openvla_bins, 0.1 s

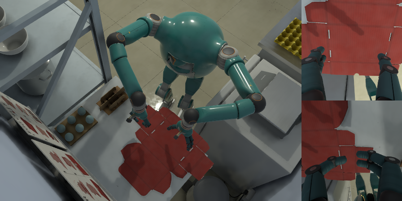R -51 116 1384, 3 52 85, -72 -58 38, 21, tips 0 -20 129, 12 18 130, -12 18 130. L 151 197 1362, -14 54 83, -71 -64 29, 126, tips 0 75 146, 12 -74 147, -12 -73 147. Base. Camera 1376, 4 -45 -89

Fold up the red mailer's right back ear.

128 128 128 128 128 128 41 128 128 128 128 128 128 128 128 128 128 128 128 128 128 128 255 128 128 128 128 128 128 128 128 128 128 128 128
